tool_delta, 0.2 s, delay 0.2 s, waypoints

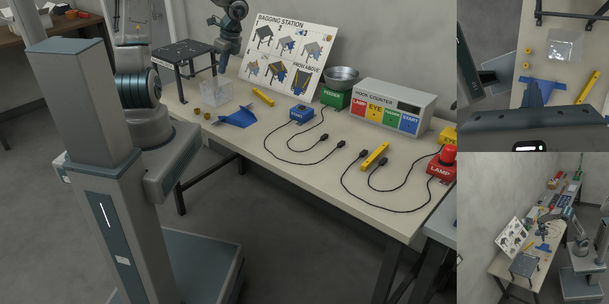R -59 487 1199, -28 96 8, 54 9 84, 0. Base. Camera 684, -4 58 81, 100 7 0

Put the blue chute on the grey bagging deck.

R435481551505472506528 B500500500
